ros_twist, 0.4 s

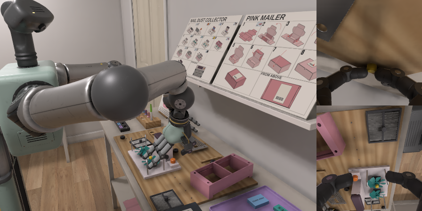R 465 -268 175, 1 25 -97, -100 1 0, 46, tips 0 -32 129, 23 100 132, 0 31 131, -23 100 131. L 774 264 15, 44 25 -86, -58 81 -6, 9, tips 0 17 128, 23 -98 133, 0 -10 130, -23 -97 133. Base. Camera 145 -936 614, 35 88 -32, 92 -38 -4

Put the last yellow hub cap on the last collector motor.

right_twist: {linear: {x: 0.000, y: 0.000, z: 0.000}, angular: {x: 0.00, y: 0.00, z: 0.00}}
right_gripper: {position: 0.046}
right_thumb: {thumb_x: 0.000, thumb_y: 0.000, thumb_z: 0.000}
right_index: {index_x: 0.000, index_y: 0.000, index_z: 0.000}
right_middle: {middle_x: 0.000, middle_y: 0.000, middle_z: 0.000}
right_ring: {ring_x: 0.000, ring_y: 0.000, ring_z: 0.000}
left_twist: {linear: {x: 0.000, y: 0.000, z: 0.016}, angular: {x: 0.00, y: 0.00, z: 0.00}}
left_gripper: {position: 0.000}
left_thumb: {thumb_x: 0.000, thumb_y: 0.000, thumb_z: 0.000}
left_index: {index_x: 0.000, index_y: 0.019, index_z: 0.013}
left_middle: {middle_x: 0.000, middle_y: 0.000, middle_z: 0.000}
left_ring: {ring_x: 0.000, ring_y: 0.018, ring_z: 0.012}
cmd_vel: {linear: {x: 0.000, y: 0.000}, angular: {z: 0.000}}
